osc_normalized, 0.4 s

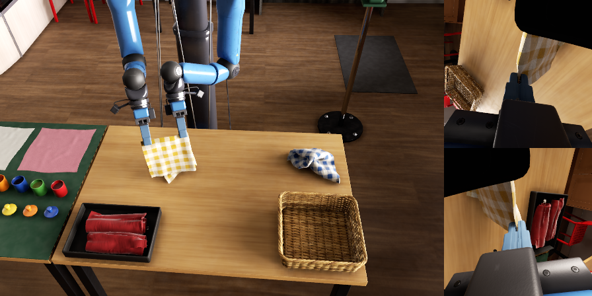R 516 2 192, 47 24 -85, 76 39 53, 3. L 456 117 194, 47 24 -85, -76 -39 -52, 4. Base. Camera 1403 510 1156, -67 -18 -72, -22 97 -3

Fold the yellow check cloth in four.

[0.066, 0.002, 0.101, 0.037, -0.081, -0.193, 0.96, 0.162, 0.053, 0.100, 0.037, -0.079, -0.194, 0.97, 0.000, 0.000, 0.000]
